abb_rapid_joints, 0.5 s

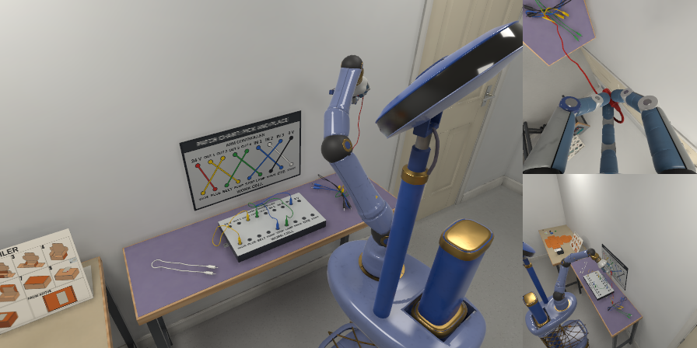R joints -36 38 -111 72 39 72 1, 486 -291 604, 35 -62 -70, 35 -61 71, 7, tips 0 -9 144, 12 4 146, -12 4 146. Torso joints 593. Base. Camera -389 788 1157, 69 -45 -57, -58 -81 -6
MoveAbsJ [-36.2,37.6,-111.2,71.8,38.8,71.9,0.9], vmax, fine, tool0;
g_MoveTo 6.6;
Set_thumb [0.0,-8.7,144.3];
Set_index [11.7,3.9,146.0];
Set_middle [-12.3,3.7,146.3];
Set_torso [592.7];
Set_base [0.0,0.0,0.0];

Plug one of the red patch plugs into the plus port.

MoveAbsJ [-24.9,33.4,-105.0,53.3,37.6,82.7,4.9], vmax, fine, tool0;
g_MoveTo 0.0;
Set_thumb [0.0,-8.0,144.5];
Set_index [3.1,2.1,142.1];
Set_middle [-4.0,2.1,142.8];
Set_base [0.0,-0.2,0.0];
